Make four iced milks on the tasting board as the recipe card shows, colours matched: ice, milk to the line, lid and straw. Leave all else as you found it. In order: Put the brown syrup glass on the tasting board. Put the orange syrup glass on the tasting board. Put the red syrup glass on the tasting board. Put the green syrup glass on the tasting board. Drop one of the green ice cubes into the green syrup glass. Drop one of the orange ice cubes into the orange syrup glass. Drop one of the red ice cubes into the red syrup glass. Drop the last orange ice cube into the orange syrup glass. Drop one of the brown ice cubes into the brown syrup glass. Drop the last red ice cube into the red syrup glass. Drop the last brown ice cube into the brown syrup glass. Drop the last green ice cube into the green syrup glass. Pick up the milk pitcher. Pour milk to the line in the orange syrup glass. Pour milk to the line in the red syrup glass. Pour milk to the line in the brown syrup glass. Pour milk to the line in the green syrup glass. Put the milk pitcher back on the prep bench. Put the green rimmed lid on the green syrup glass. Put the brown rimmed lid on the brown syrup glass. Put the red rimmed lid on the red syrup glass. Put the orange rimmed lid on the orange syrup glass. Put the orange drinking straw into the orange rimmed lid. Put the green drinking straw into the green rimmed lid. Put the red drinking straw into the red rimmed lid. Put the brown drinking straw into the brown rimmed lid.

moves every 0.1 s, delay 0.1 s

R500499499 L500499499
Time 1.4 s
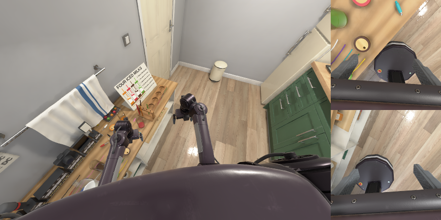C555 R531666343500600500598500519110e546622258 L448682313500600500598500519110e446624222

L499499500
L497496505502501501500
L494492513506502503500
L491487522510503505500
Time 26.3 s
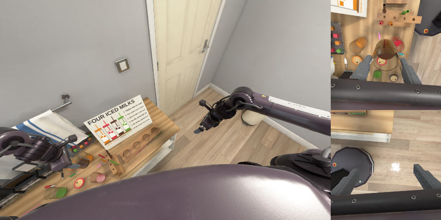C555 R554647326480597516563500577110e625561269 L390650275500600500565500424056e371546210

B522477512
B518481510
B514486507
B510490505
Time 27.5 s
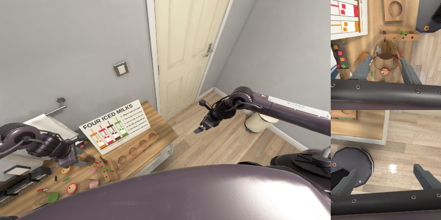C555 R554647327480597516563500577110e626561273 L397652280500600500552500415056e372552216

L532508519501521500500
L532508519501521500500
L532508518500521500500e509529532
L533509519500521501500e510522536
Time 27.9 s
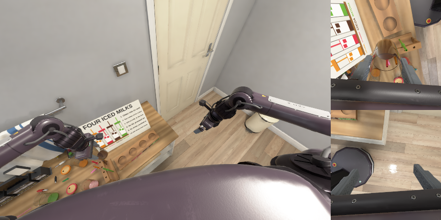C555 R554647326480597516563500577110e626561273 L411656289501600500522500403056e374567226

L533511520501521501500e511516537
L532515520500521500500e512511538
L532518520500521499500e514507540
L532522520501521500500e516505540
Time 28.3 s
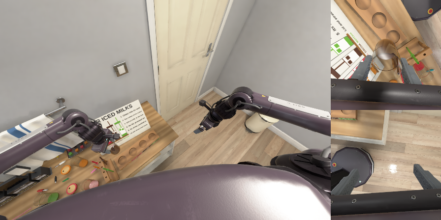C555 R554647326480597516563500577110e626561273 L425662298500600500490500401056e378574242

L532526519501522500500e520510537
L531527519501521500500
L532528519500521500500
L532529518500521500500
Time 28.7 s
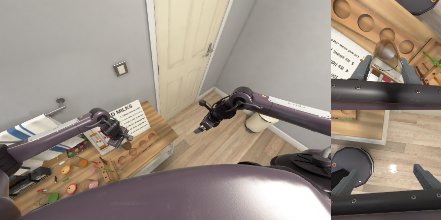C555 R554647326480597516563500577110e626561272 L439674308500600500458500409056e386579258

L531528519501521500500
L529526518501520500500
L526523516501517500500
L519516511501513500500
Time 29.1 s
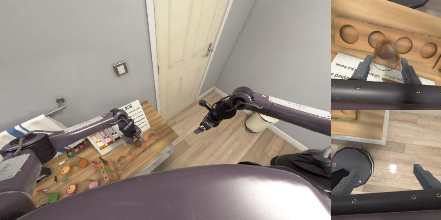C555 R554647326480597516563500577110e626561272 L452687316500600500432500427056e400586270

L512510507500509499500
L506504503500504499500
hold
hold
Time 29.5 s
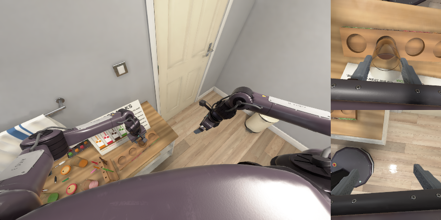C555 R554647326480597516563500577110e626561272 L457691319500600500424500435056e407588274

hold
hold
hold
L500506499
L500512499
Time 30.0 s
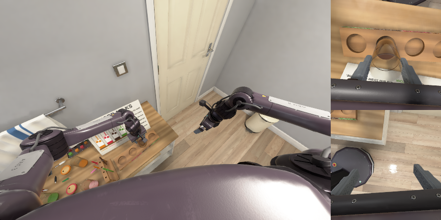C555 R554647326480597516563500577110e626561272 L457691319500600500424500435056e407588274

L500513498
L499511498
L499510498
L499508499500500500516
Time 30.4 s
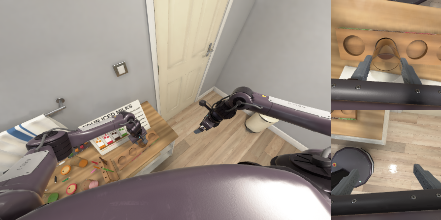C555 R554647326480597516563500577110e626561272 L457697319500600500424500435056e409591274

L499505499
hold
hold
hold
